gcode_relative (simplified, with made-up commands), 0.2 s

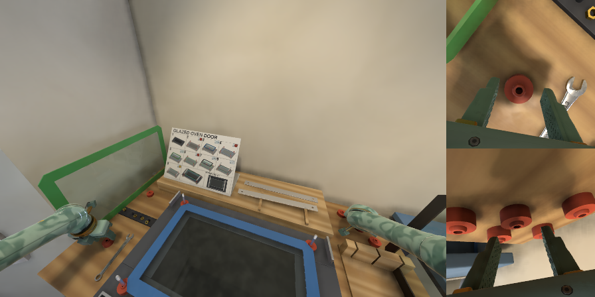R 558 -625 32, 36 -62 -70, 86 50 0, 50. L 494 488 32, 25 3 -97, 10 -99 0, 51. Base. Head 0 30. Camera 147 0 658, 87 0 -50, 0 -100 0

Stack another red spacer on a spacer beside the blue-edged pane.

T1 G91 G1 X1.4 Y-0.7 Z-14.4
T2 G91 G1 X-0.4 Y1.3 Z-14.0
